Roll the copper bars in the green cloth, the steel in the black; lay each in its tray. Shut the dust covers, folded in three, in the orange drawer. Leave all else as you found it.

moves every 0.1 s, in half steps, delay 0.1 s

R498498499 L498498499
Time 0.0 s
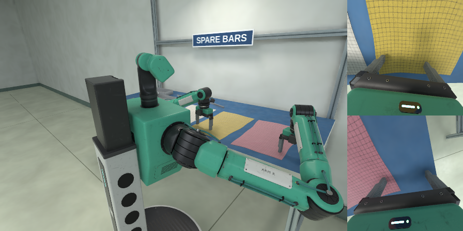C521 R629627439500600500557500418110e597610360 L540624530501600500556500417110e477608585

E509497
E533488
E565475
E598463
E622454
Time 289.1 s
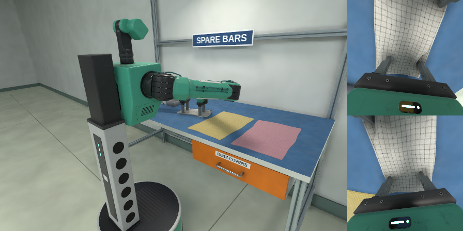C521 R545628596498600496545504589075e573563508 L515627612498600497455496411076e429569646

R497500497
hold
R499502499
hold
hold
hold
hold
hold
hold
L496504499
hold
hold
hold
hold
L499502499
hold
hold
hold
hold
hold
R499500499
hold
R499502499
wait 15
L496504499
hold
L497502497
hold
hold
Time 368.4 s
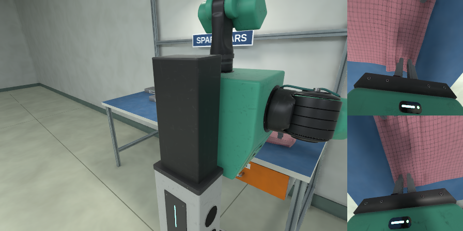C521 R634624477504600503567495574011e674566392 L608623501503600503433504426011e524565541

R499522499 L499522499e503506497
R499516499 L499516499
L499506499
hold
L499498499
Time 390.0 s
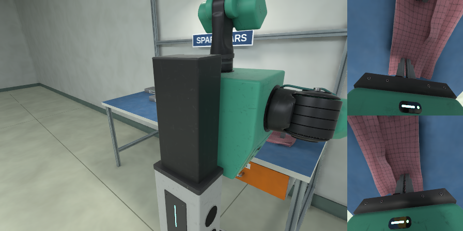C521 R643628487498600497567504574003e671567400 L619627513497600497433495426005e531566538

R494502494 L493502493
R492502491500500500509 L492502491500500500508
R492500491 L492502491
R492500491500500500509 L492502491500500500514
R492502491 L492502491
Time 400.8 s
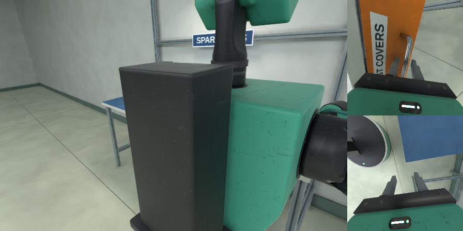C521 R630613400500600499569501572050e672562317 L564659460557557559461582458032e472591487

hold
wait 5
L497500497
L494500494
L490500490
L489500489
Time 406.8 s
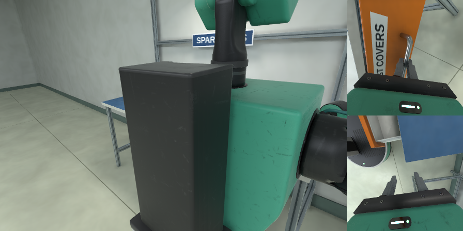C521 R630613400500600499569501572050e672562317 L542659437557557560461582459012e461602478

L492498489
L492498489
L492498489
L490498487
L490498487
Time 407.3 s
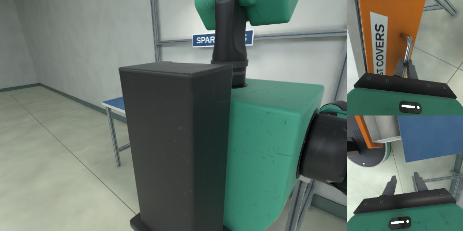C521 R630613400500600499569501572050e672562317 L540659435557557560461582459012e460603477

L492498489
L492498489
L492498489
L490498487
L490498487
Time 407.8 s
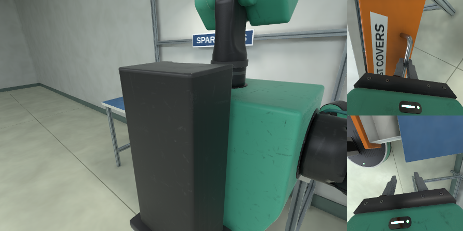C521 R630613400500600499569501572050e672562317 L537659433557557560461582459012e460604476

L492498486
L493498487
L493498487
L493498487
L493498487
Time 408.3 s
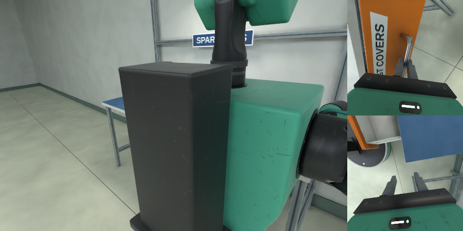C521 R630613400500600499569501572050e672562317 L535659430556557560461582459012e459605474

L493498487
L493498487
L493498487
L493498487
L493498487
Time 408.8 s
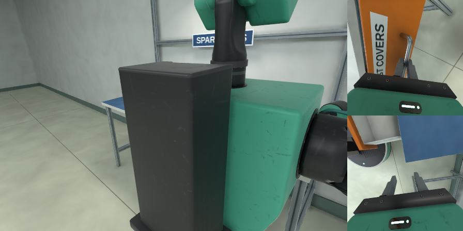C521 R630613400500600499569501572050e672562317 L533659428556557560461582459012e458606473

L492498486
L492498486
L492498486
L493498487
L493498487
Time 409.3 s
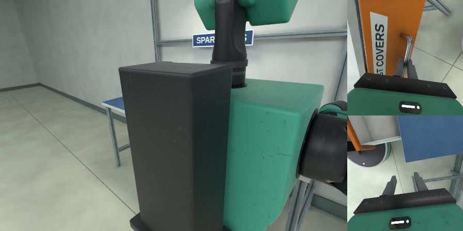C521 R630613400500600499569501572050e672562317 L531659426556557560461582459012e457607472

L493498487
L493498487
L493498487
L492498486
L492498486
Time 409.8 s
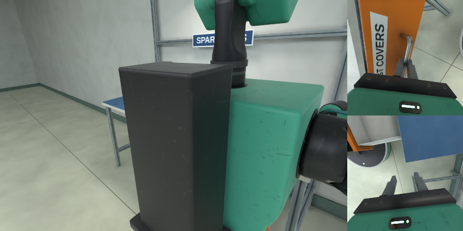C521 R630613400500600499569501572050e672562317 L529659424556557560461582459012e456608470

L493498487
L493498487
L493498487
L493496487
L493496487
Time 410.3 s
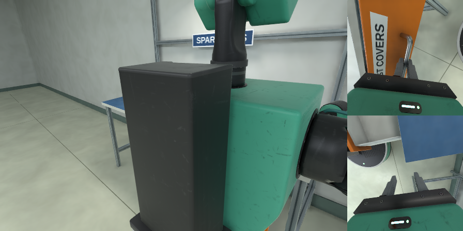C521 R630613400500600499569501572050e672562317 L526659422556557560461582459012e455609469

L492498486
L492498486
L493498487
L493498487
L494496486
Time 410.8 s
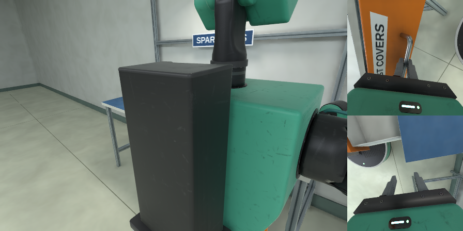C521 R630613400500600499569501572050e672562317 L524659419556557560461582459012e454611468

L494496486
L494496486
L494496486
L494496486
L494496486
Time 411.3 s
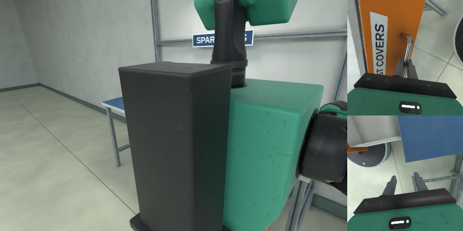C521 R630613400500600499569501572050e672562317 L522659417556557560461582459012e453612466

L493496484
L493496484
L493496484
L494496486
L494496486
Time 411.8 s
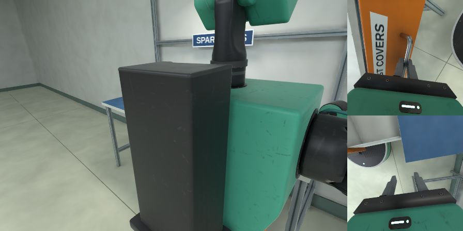C521 R630613400500600499569501572050e672562317 L520659415556557560461582459012e452613465

L494496486
L493496484
L493496484
L494496486500502500500
L496496487
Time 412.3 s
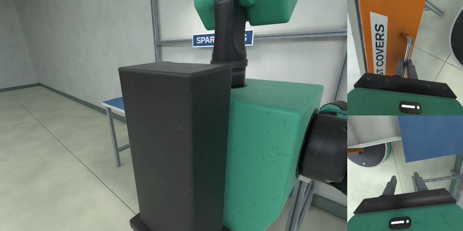C521 R630613400500600499569501572050e672562317 L518659413556557560461582459012e451614463

L494496486
L493496484
L493496484
L494496486
hold
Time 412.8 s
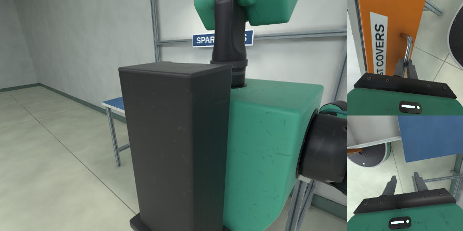C521 R630613400500600499569501572050e672562317 L516659410556557560461582459012e450615462

hold
L500498497500500500500
hold
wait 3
L499498499
hold
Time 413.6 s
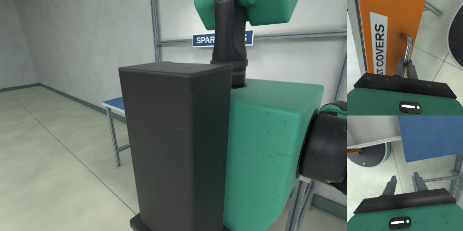C521 R630613400500600499569501572050e672562317 L515659410556557560461582459012e450615461

hold
hold
L499498499500500500520
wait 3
R499498499 L500500500
hold
hold
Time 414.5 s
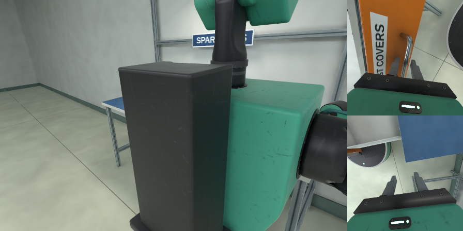C521 R630613400500600499569501572050e672562317 L515659410556557560460582459032e450615462

L496494493500502500500
L494490489e483500491
L492488486500502500500e475500486
L487488484e475500486
L485486484e476500487
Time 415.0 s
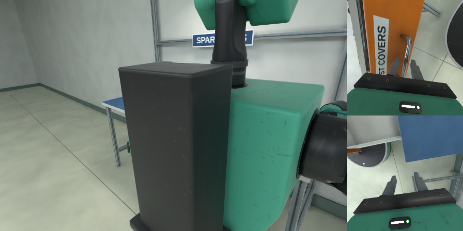C521 R630613400500600499569501572050e672562317 L514657407557557559460582459032e445615459

L485484484e478500486
L486484486e476498484
L487486487e476498487
L487490490e479498487
L492492491e480498489
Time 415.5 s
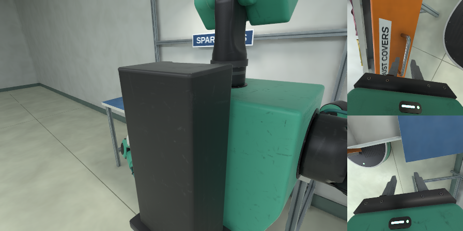C521 R630613400500600499569501572050e672562317 L510653404557557559460582459032e439615454

hold
L497498497
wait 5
L499500499
hold
hold
hold
R499490499e500492500 L500492500e500492500
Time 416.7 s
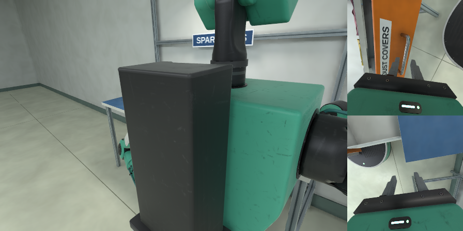C521 R630613400500600499569501572050e672562317 L509653403557557559460582459032e438614453

R499476499e500478500 L500476500e500476500
R499460499e500464500 L499462499e501462501
R499450499e501456501 L499452499e499456501
R499446499e501454501 L499446499e497456500
R499452499e501458501 L499452499e499458501
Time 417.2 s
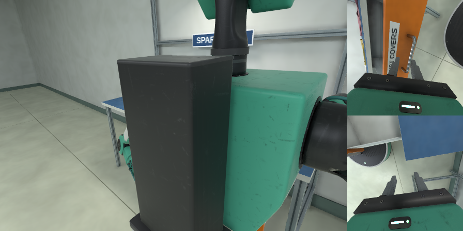C521 R630603400500600499569501572050e672552318 L509644403557557559460582459032e437605453

R499458499e500460500 L499458499e501460501
R499460499e500460500 L499460499e501460501
R499458499e500460500 L499460499e501458501
R499458499e500460500 L499460499e501458501
R499464499e500462500 L500464500e501458501
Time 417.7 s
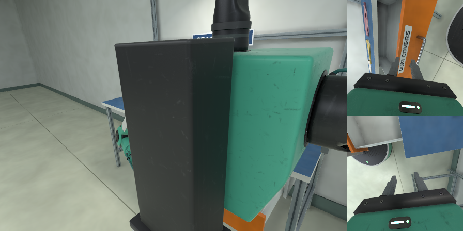C521 R630591400500600499569501572050e672540318 L509632403557557559460582459032e437593453

R499478499e500472500 L500478500e501466501
hold
hold
hold
hold
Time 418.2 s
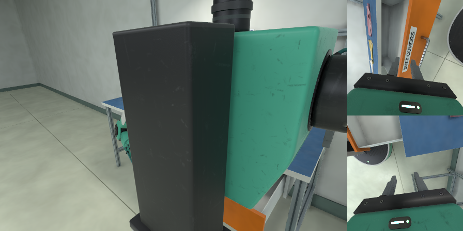C521 R630588400500600499569501572050e672537317 L510628403557557559460582459032e438589453

hold
E507506
E526524
E547544
E556552
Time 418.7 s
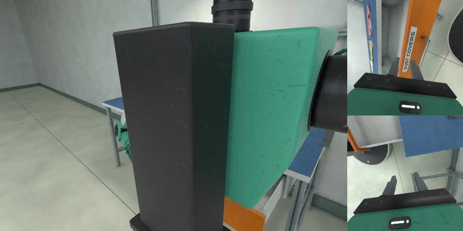C521 R630588400500600499569501572050e672537317 L509628403557557559460582459032e438589453

E544541
hold
hold
hold
hold
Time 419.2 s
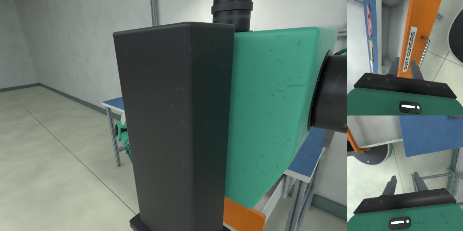C521 R630588400500600499569501572050e672537317 L509628403557557559460582459032e438589453

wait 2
R498500501 L515496510e494496501
R500502504 L530494524499500498500e490490503
R501504506 L541494534e501490513
R501504509 L552492541500500500500e518494522
R500504512 L560490546e528494528
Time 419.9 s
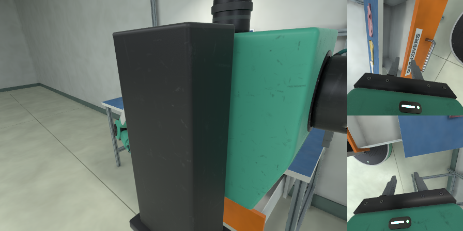C521 R630589402500600499569501572050e672537319 L517627410557557559460582459032e438588456

R501506513502500499505 L562490550500498500500e532492530
R500506516 L563490551e533492532
R498508517 L564488553e533490532
R499510522500500500497 L562486554496500505500e533484536
R500510523 L559486553489500509500e534480538
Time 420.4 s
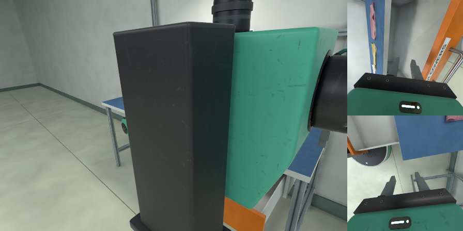C521 R631591406500600500569500572053e671539323 L534625424556558559460582458032e447585465

R500512528 L558484554488500512500e535476540
R498512532 L558482554488500512500e537476539
R498514536 L559482553487500510500e536474537
R498516540 L558484554488500512500e537474536
R497516541 L556484553488500512500e539472535
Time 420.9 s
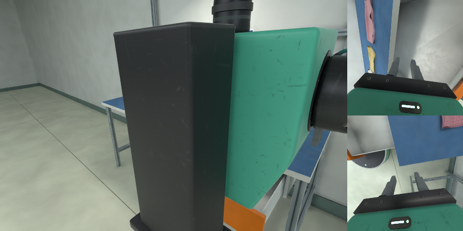C521 R631595416500600499569501572052e669541332 L551620440549570552452572449032e457578475

R497516541 L554484552488500512507
R498514543 L555486554485500514500
R498514548 L555486554484500516506
R496516553 L555484554482502517500
R497518558 L555486554482502517507
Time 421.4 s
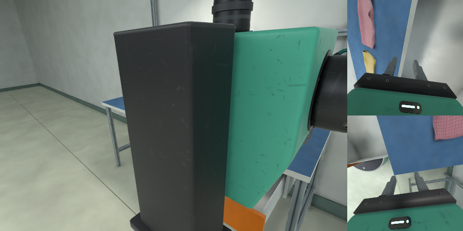C521 R630600429500600499569501572052e665544344 L567617456539582541443557440045e468571483

R496518560 L553486555483500515500
R498518559 L553486555483500515500
R500520558 L553488555482500517500
R502520559503500498500 L555492554484500516500e559478514
R504520558 L556496555486500515500
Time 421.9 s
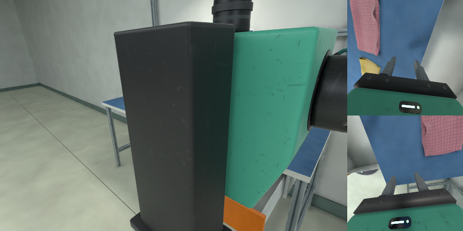C521 R629606446500600499569501572052e658546359 L582614472525593526436536432052e482565488

R504518558 L556500555486500515500
R506518557503500498500 L555500554485500514500
R506518557 L555500554485500514500
R505518553503500498500 L552500553484500516500
R506520550502500496500 L551500551486500515500
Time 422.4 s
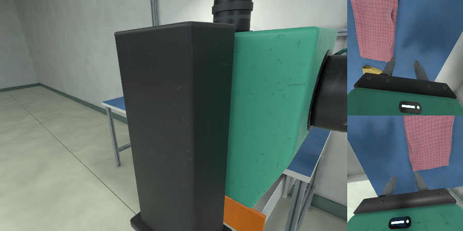C521 R631612463501600501569499572052e649548372 L597615488511599511432515428052e501561488

R506526545 L547506544490500511500
R504532539 L537516536492500507500
R504536526e467508531 L523526524
R503534512 L511532510
R501518502 L503520501
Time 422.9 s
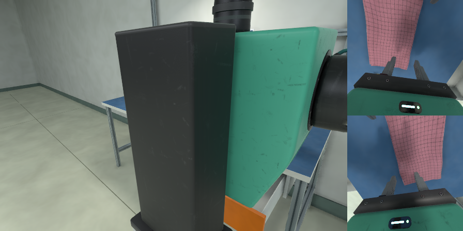C521 R632621474502600501569497573052e640550381 L607620499503600502431503428052e513561485

hold
hold
R501498497
L500500500
R499502498502500499500 L503504501
